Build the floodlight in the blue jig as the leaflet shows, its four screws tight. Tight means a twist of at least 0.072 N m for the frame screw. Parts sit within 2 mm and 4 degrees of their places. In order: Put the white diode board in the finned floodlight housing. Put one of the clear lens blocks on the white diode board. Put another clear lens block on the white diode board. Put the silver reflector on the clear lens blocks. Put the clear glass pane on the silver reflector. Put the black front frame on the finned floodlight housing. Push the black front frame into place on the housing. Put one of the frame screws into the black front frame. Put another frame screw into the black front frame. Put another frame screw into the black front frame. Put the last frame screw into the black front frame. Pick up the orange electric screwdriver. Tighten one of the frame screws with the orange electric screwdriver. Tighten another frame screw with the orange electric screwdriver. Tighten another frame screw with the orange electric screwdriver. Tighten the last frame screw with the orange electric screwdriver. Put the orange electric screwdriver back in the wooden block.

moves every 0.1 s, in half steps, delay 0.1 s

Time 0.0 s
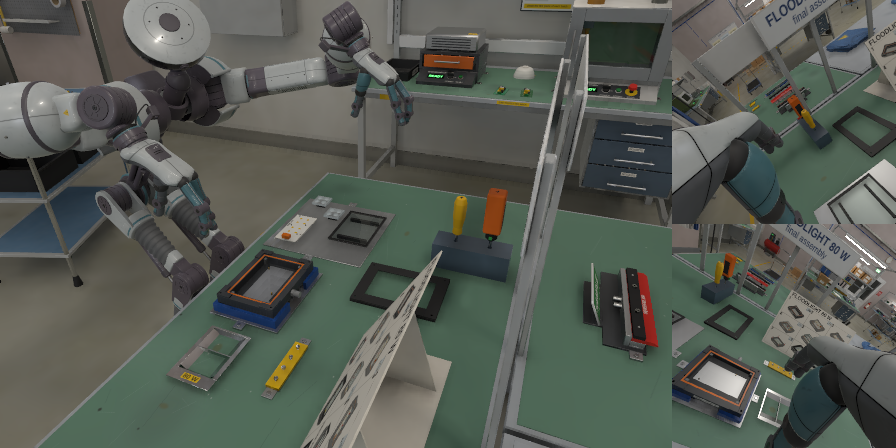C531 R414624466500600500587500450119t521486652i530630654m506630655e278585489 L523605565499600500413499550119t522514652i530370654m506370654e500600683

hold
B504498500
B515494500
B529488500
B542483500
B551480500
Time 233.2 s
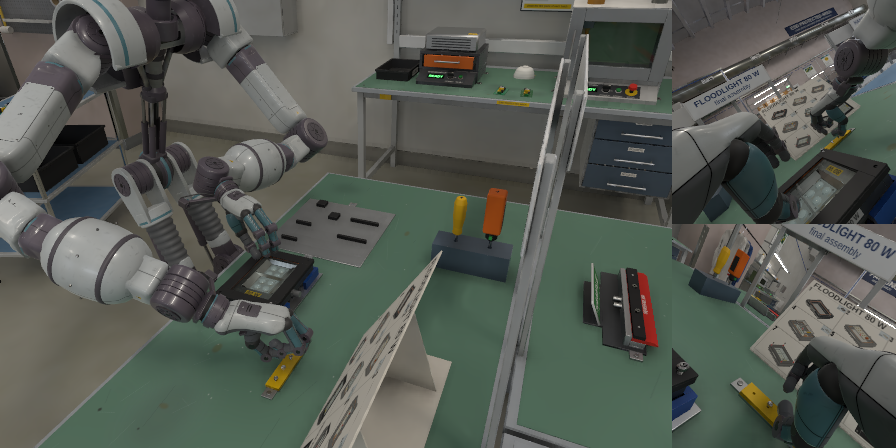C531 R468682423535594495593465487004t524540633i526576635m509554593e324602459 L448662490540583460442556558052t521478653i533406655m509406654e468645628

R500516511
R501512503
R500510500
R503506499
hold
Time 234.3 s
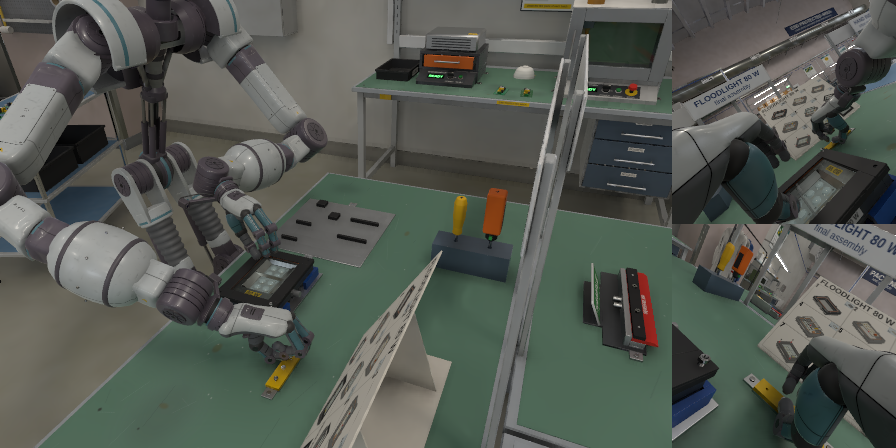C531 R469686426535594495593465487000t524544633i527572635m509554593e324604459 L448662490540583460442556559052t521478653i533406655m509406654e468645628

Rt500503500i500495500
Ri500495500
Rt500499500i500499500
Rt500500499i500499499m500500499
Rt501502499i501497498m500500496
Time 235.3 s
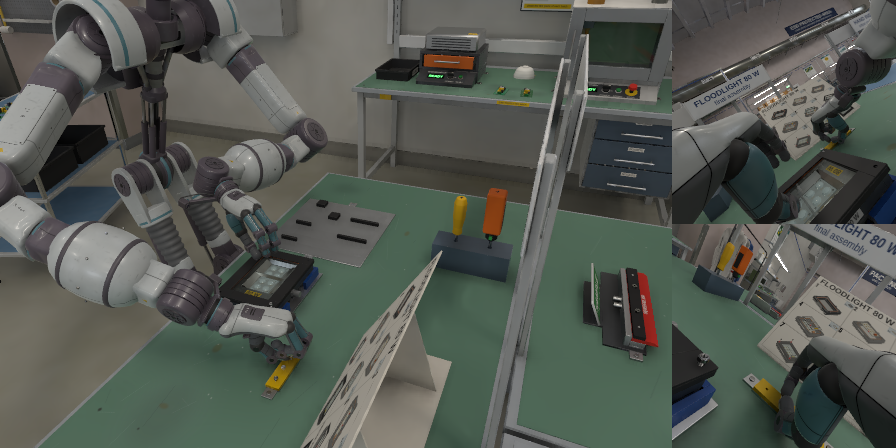C531 R469686426535594495593465487000t524547633i528567635m509554587e324604459 L448662490540583460442556559052t521478653i533406655m509406654e468645628

Rm500500496
hold
Rm500500496
R500500500500500496500e498496499
R499498502499500488500e488510508
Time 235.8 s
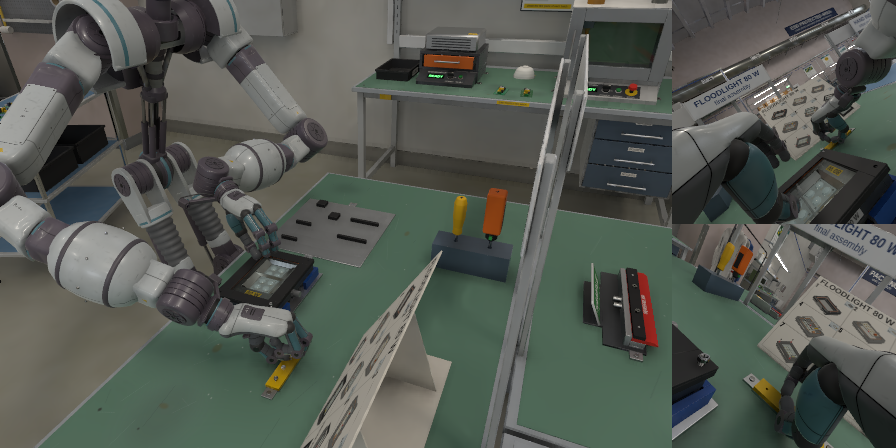C531 R469686426535593495593465487000t524547633i528567636m509554581e324604459 L448662490540583460442556559052t521478653i533406655m509406654e468645628

R499496502497500481500m500502498
R498500504496500479500
R497498501497502481500
R498496499498502486500
R498484499498500490500
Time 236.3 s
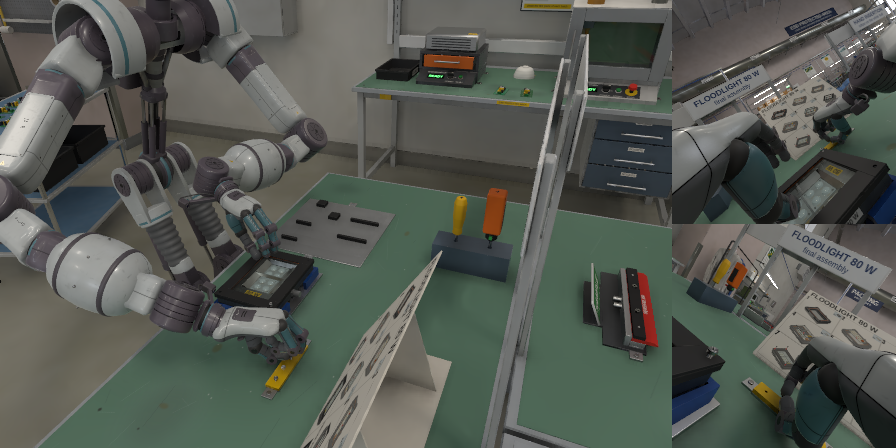C531 R469685426549587493586451487000t524547633i528567636m509556578e319615466 L448662490540583460442556559052t521478653i533406655m509406654e468645628

R497474501
R493454506499498497500
R485440515500494500500e472446474
R470440528501488503500e461446480
R455446541501482503500e450464495
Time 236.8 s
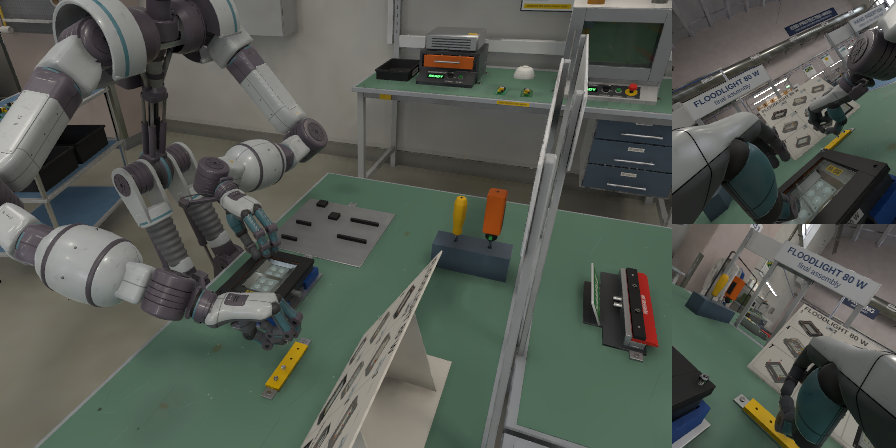C531 R467674428551586494585448491000t524547633i528567636m509556578e314612465 L448662490540583460442556559052t521478653i533406655m509406654e468645628

R442462555501474503500e442484511
R434480565501470503500e440496521
R430488567500468500500e440500526
R425498569502468501500
R424504571502468501500
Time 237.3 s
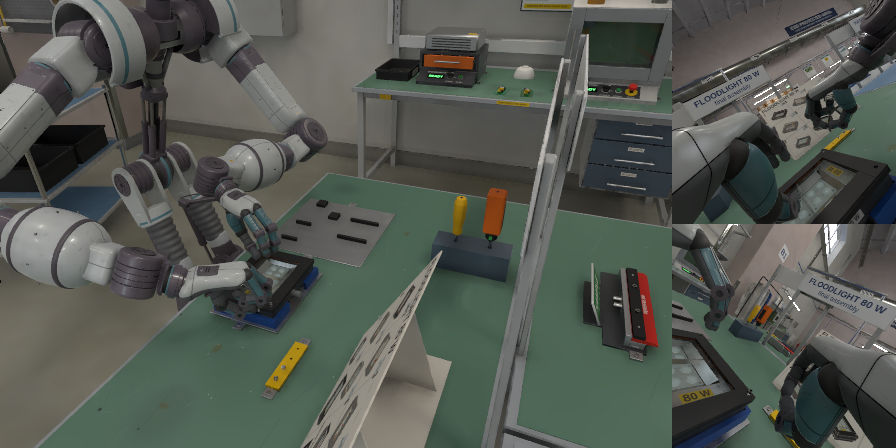C531 R450667444550587505586450511000t524547633i528567636m509556578e299606467 L448662490540583460442556559052t521478653i533406655m509406654e468645628

R426502572503466499500e449500525
R428504568503468497500e454498523
R432506564503470497500
R442510555503474499500
R455516541503480499500
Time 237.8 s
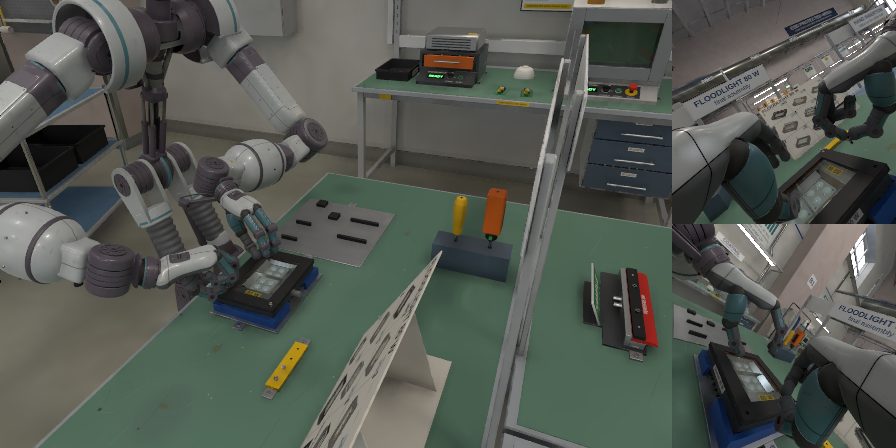C531 R431667463548586520579448533000t524547633i528567636m509556578e286605474 L448662490540583460442556559052t521478653i533406655m509406654e468645628

R473518525503486499500
R488516512
R499510502e503500497
R500506500e502496496
hold
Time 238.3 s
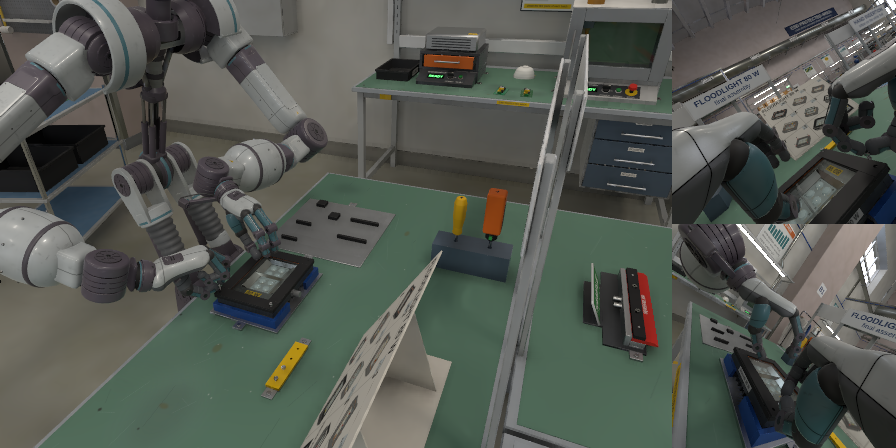C531 R427671468547585524576448539000t524547633i528567636m509556578e283607477 L448662490540583460442556559052t521478653i533406655m509406654e468645628

hold
hold
R500502500
R500504500
R499506502
R498508504499500502500
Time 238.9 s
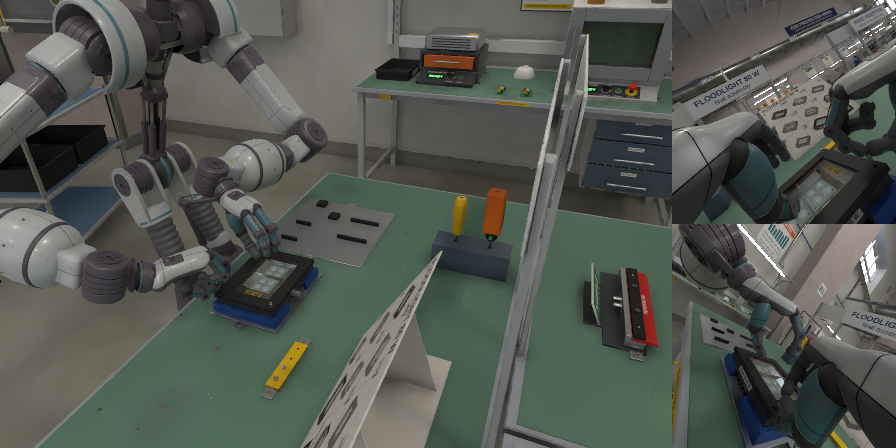C531 R426672468546585524576448539000t524547633i528567636m509556578e283607477 L448662490540583460442556559052t521478653i533406655m509406654e468645628

R500508504t502504499i500495498
R501504503
hold
hold
hold
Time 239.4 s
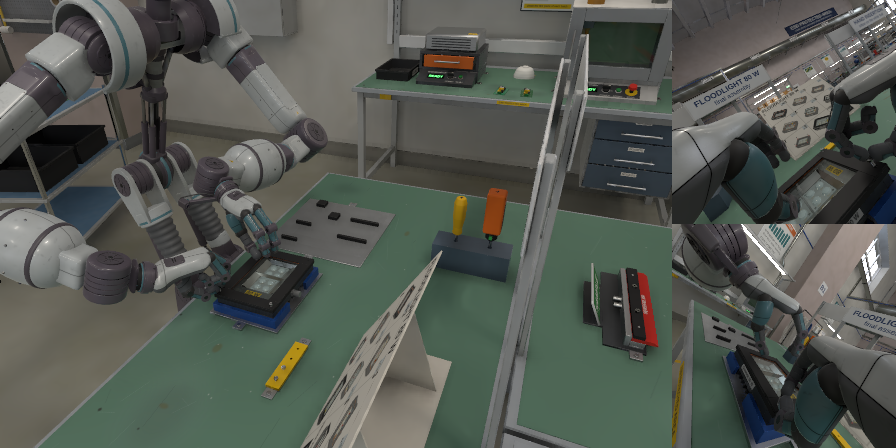C531 R426673468546586524576448539000t525547633i527567636m509556578e283607477 L448662490540583460442556558052t521478653i533406655m509406654e468645628

hold
R499502497
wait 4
R500502500
hold
R500502500
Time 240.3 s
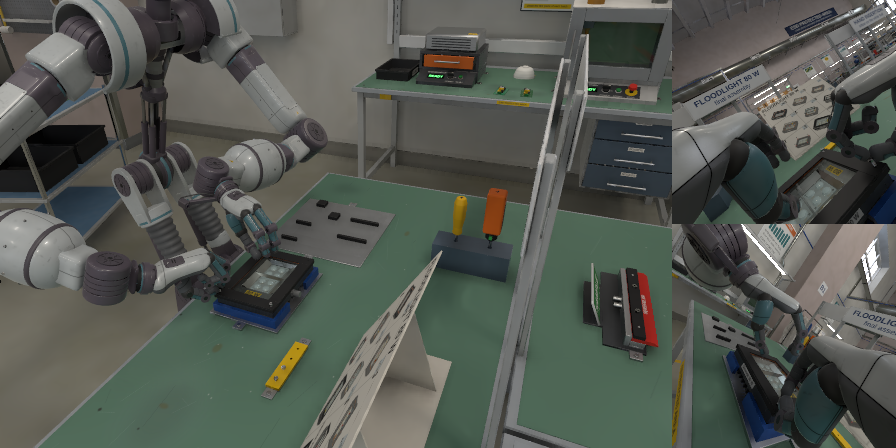C531 R426673468546586524576448539000t525547633i527567636m509556578e283607477 L448662490540583460442556558052t521478653i533406655m509406654e468645628

hold
R500502500
hold
R500502500499500502500
R502500501497500503500
R502500501496500505500
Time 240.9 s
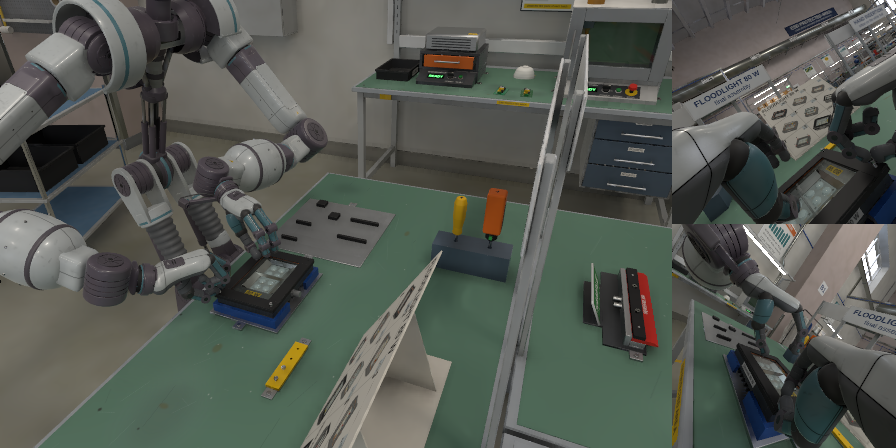C531 R426674468545586524576449539000t525547633i527567636m509556578e283607477 L448662490540583460442556559052t521478653i533406655m509406654e468645628

R502500501498500505500
R500502500498500505500
R500502500498500505500
hold
R502500501498500504500
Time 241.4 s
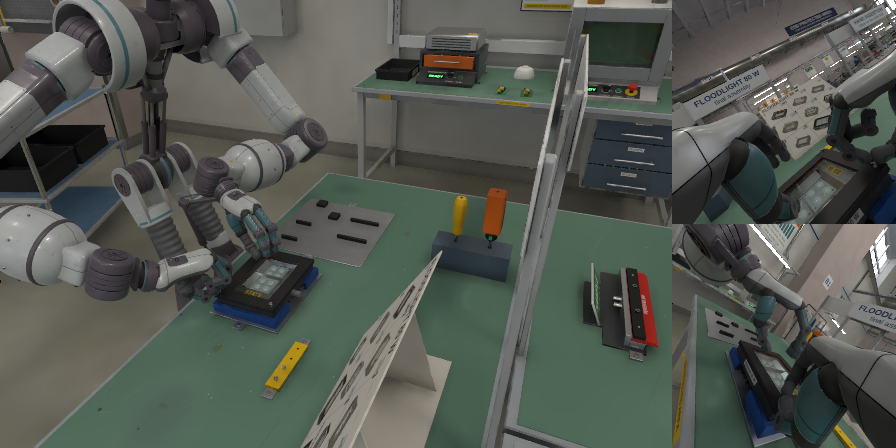C531 R426674468541589521579454541000t525547633i527567636m509556578e284604474 L448662490540583460442556558052t521478653i533406655m509406654e468645628

R502500501498500505500
R502500501498500505500
R502500501498500505500
R502502501498500505500
hold
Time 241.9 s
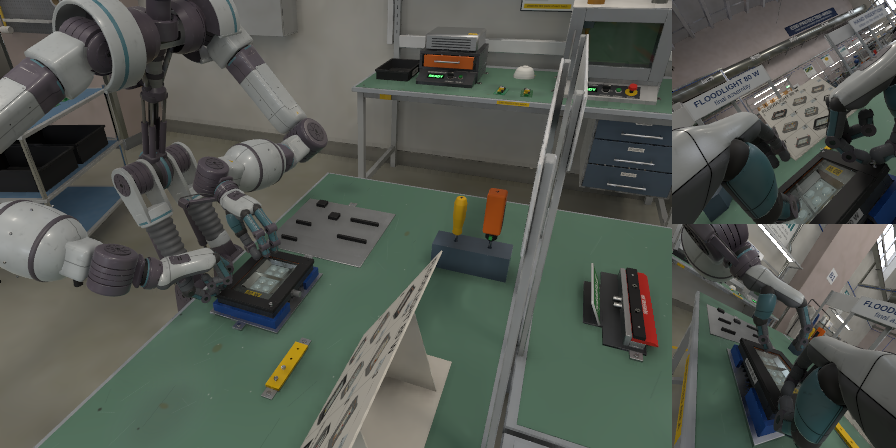C531 R426674468537591520580458542000t525547634i527567636m509556578e285600472 L448662490540583460442556559052t521478653i533406655m509406654e468645628

R500500500500500500500
R500498500
hold
hold
hold
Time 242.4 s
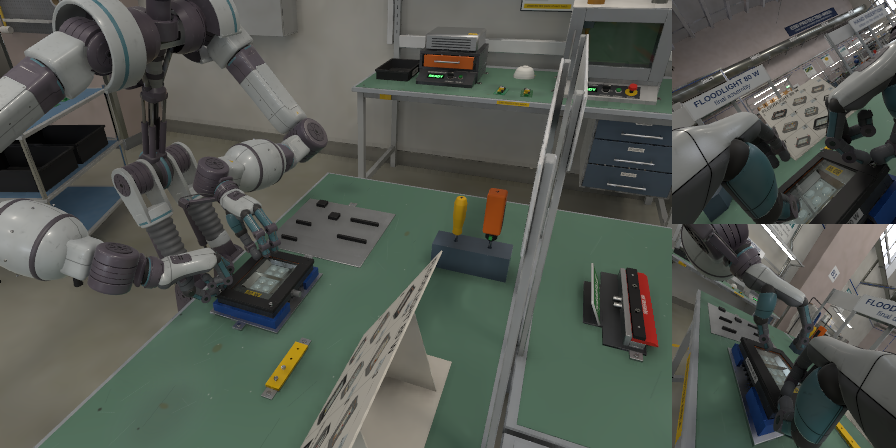C531 R426675468537591519581459542000t525546634i528566636m509556578e285600471 L448662490540583460442556559052t521478653i533406655m509406654e468645628

hold
Rt500503498i501498498
Rt500501500i500499500
Rt500499500i500501500
hold
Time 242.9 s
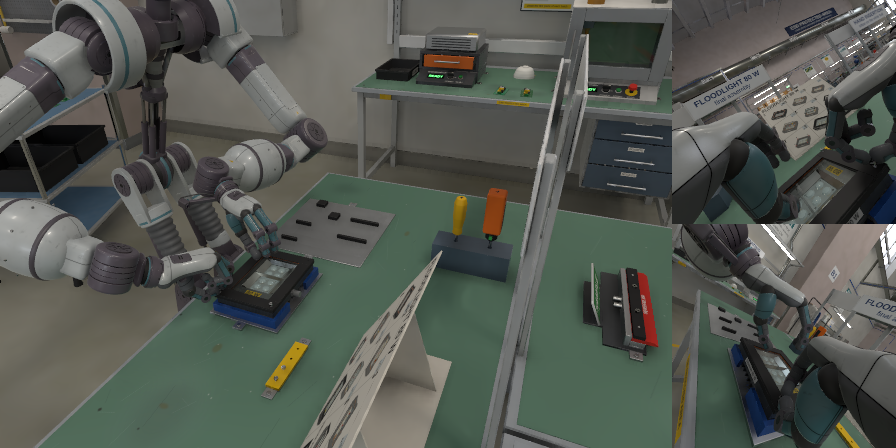C531 R426674468537591519581459542000t525546634i528566636m509556578e285600471 L448662490540583460442556559052t521478653i533406655m509406654e468645628

Rt500498500i500502500
hold
Rt500496500i499504500
Rt500493500i499508500m500499505
Rm500499507
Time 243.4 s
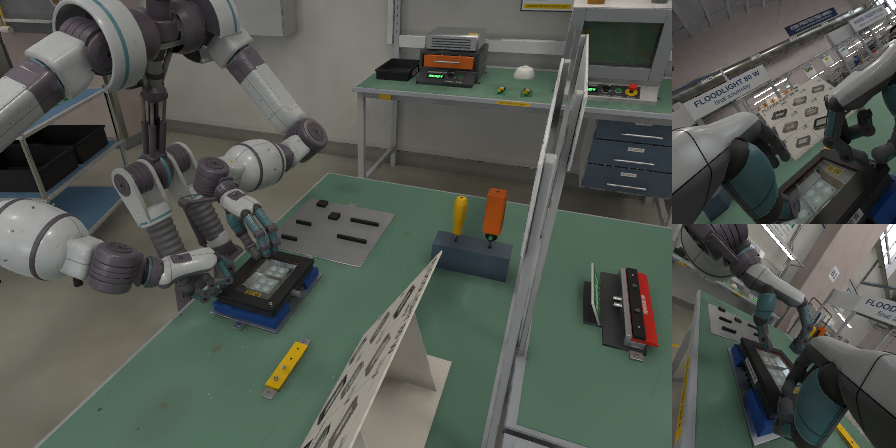C531 R426674468537591519581459542000t525543634i527570636m509556578e286600471 L448662490540583460442556558052t521478653i533406655m509406654e468645628

Rm500500507
Rt500497499i500501499m500500507
Rt499498499m500500507
R502500501t499499500m500499506
R502496501t500502500
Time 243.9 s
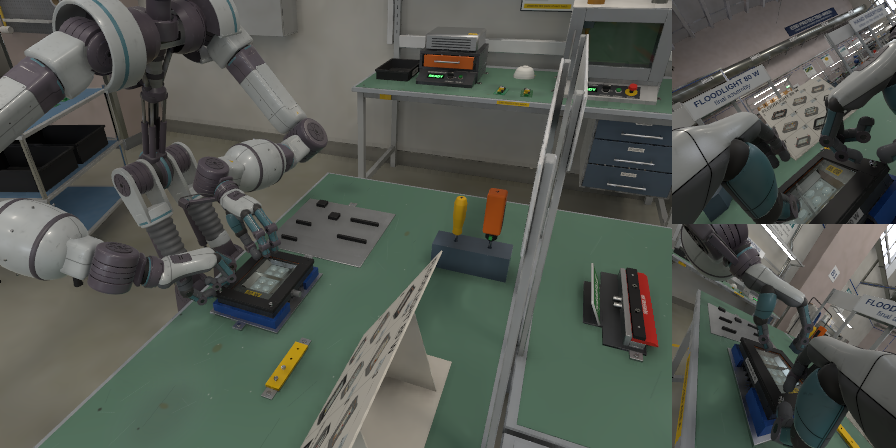C531 R426674468537591519581459542008t524537633i527576635m509555591e285599471 L448662490540583460442556559052t521478653i533406655m509406654e468645628

R500492500t500503500
R502486496t500503500
R503484493
R506482487
R507486485
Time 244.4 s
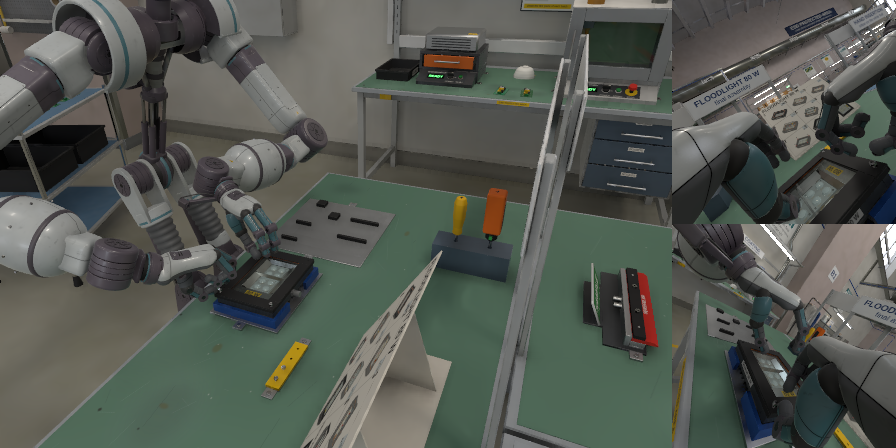C531 R427671467537591519581459542005t524540633i527576635m509554593e286598471 L448662490540583460442556558052t521478653i533406655m509406654e468645628

hold
hold
hold
R503486497 L507500514
R509474491499504502500i500499500 L515500531
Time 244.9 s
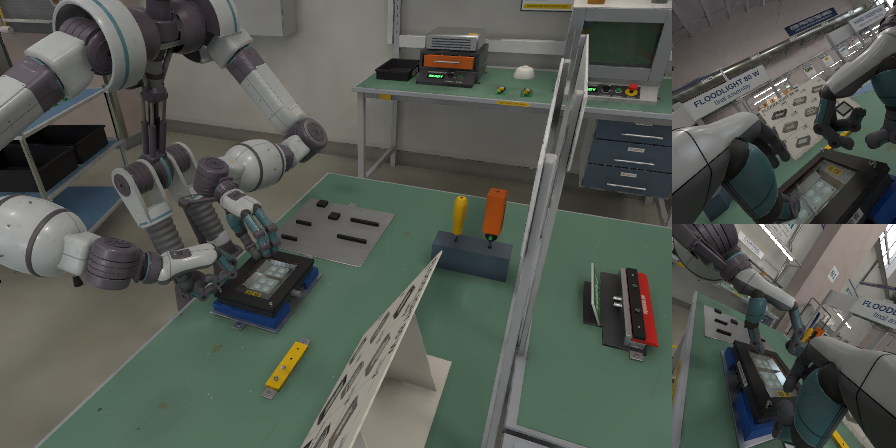C531 R428670465536591519581459542005t524540633i527576635m509554593e286598470 L448662491540583460442556559052t521478653i533406655m509406654e468645628

R520476476499510502500t500502499i500497499m500500497 L525500553e523496552
R531486461498514504500t500501500i500500501m500500501 L533500569e531492568
R545494443500520504500i500501500m500500501 L538502581e532490585
R557494427500526504500t500499501 L541502584e532488591
R561498422498528505500 L542502587e530484594
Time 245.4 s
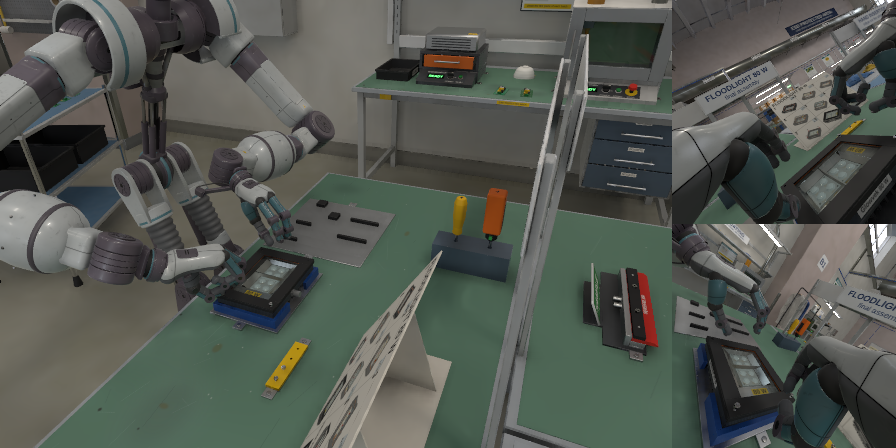C531 R436665455536592515587461531004t524541633i527575635m509554593e290596467 L455662507540582460442557558052t521478653i533406655m509406654e474644643

R562498420498530505500 L540500586e527480595
R562498420497530503500 L539498583e523478591
R562500420497530503500 L536500575e519476585
R562504420497532503500 L527502558e513480565
R562508420497532501500 L520500539e509484543
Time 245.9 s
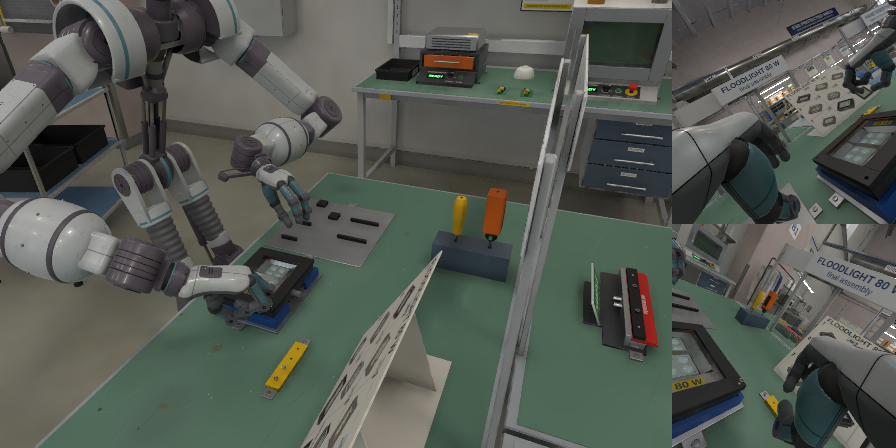C531 R452665433535594504593465508004t524541633i527576635m509554593e304600463 L465662529540583460442556558052t521478653i533406655m509406654e480639668

R555524426497528501500 L509502519
R549536434497524501500
R535548452497518501500
R521558472498512499500
R508556486496506498500 L500500500
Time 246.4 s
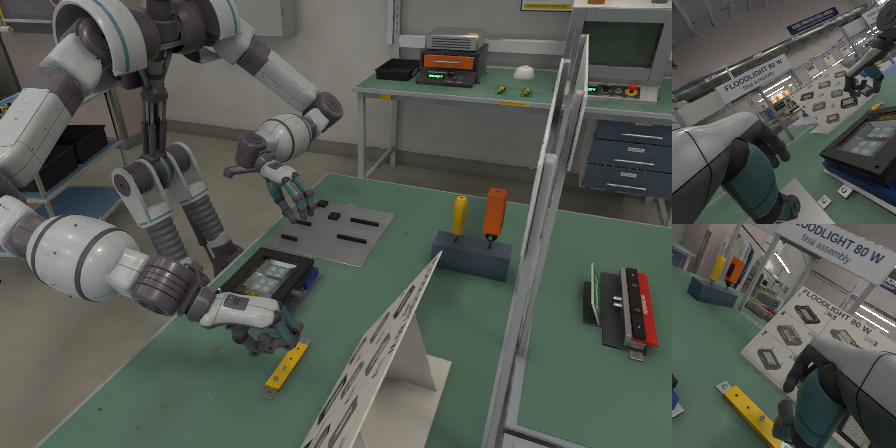C531 R465674417534594497593466488004t524541633i527576635m509554593e320607462 L467662533540583460442556558052t521478653i533406655m509406654e481637674

R502546496 L500500500
R498526499
R499510502
hold
hold
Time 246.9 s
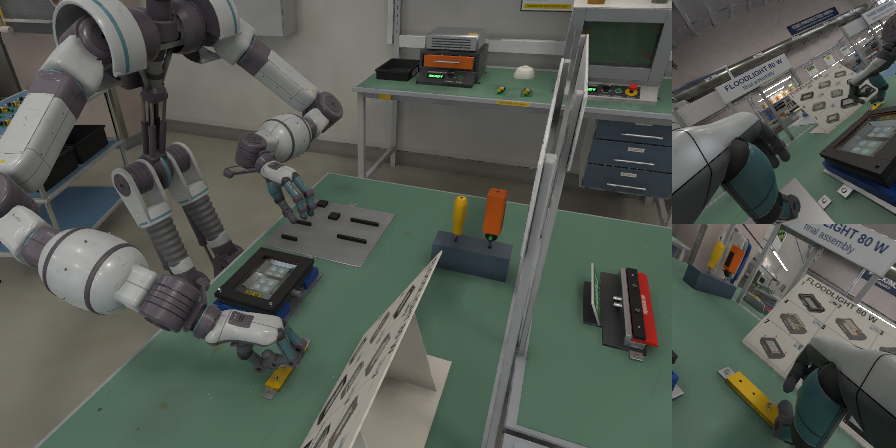C531 R466681416534594495593465487004t524541633i527576635m509554593e323613464 L467662533540583460442556558052t521478653i533406655m509406654e481637674

R500510511
R499518522
R500520520
R500516509
R499514502
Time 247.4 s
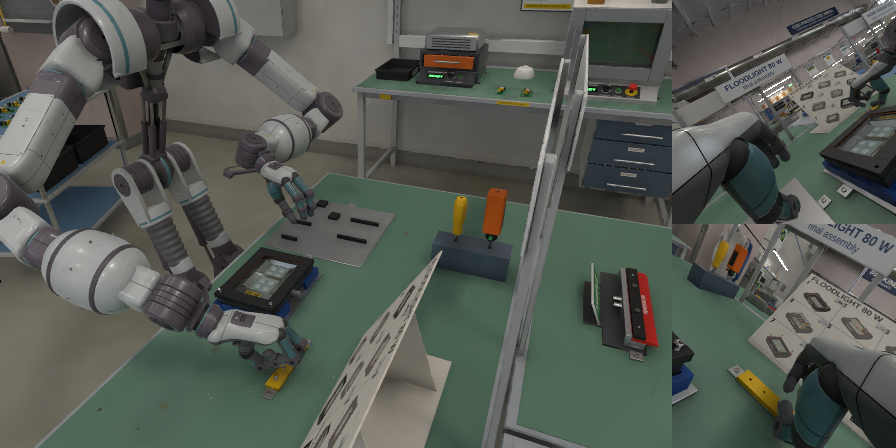C531 R466684419534594495593465487004t524541633i527576635m509554593e322614465 L467662533540583460442556558052t521478653i533406655m509406654e481637674

R500510500
R502504501
R504504502
hold
R503502499
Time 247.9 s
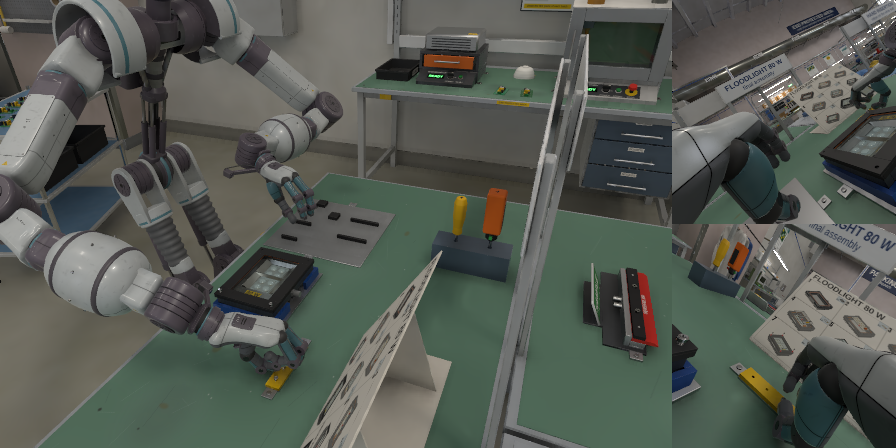C531 R466686419534594495593465487004t524541633i527576635m509554593e323615465 L467662533540583460442556558052t521478653i533406655m509406654e481637674

Rt500502500i500499500
Rt500505500i500496500
hold
Rt500503500i501496500
Rt500503500i501496500
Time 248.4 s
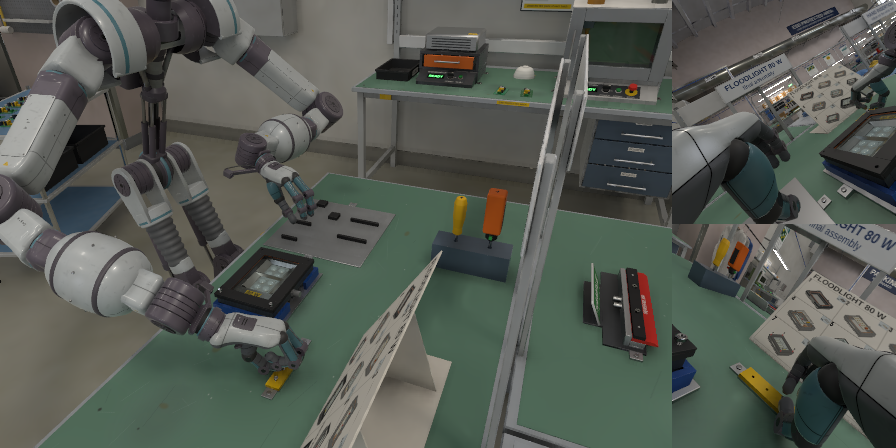C531 R466686419534594495593466487000t524545633i527572635m509554593e323615465 L467662533540583460442556558052t521478653i533406655m509406654e481637674

Ri500496500
Rt500503500i500496500
Rt500499500i500501500
Rt500501499i500499499m500500499
Rt500502498i500498498m500499496
